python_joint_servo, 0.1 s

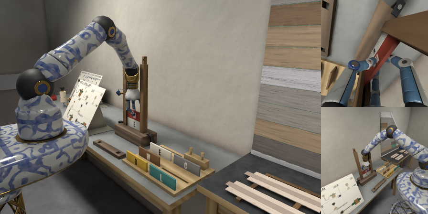R joints -3 50 21 85 -22 45 35, 587 164 107, 6 3 -100, 100 -5 6, 20, tips 0 -3 145, 20 16 146, -20 16 148. Torso joints 591. Base. Camera -173 -823 497, 67 69 -27, 72 -70 2
arm.servo_j([-0.057, 0.866, 0.366, 1.486, -0.382, 0.791, 0.608])
arm.gripper.move(0.020)
arm.move_thumb(0.000, -0.003, 0.145)
arm.move_index(0.020, 0.016, 0.146)
arm.move_middle(-0.020, 0.016, 0.148)
torso.move(0.591)
base.move(0.000, 0.000, 0.000)

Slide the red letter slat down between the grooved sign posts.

arm.servo_j([-0.057, 0.874, 0.365, 1.473, -0.381, 0.796, 0.605])
arm.gripper.move(0.021)
arm.move_thumb(0.000, -0.007, 0.147)
arm.move_index(0.022, 0.013, 0.147)
arm.move_middle(-0.020, 0.014, 0.147)
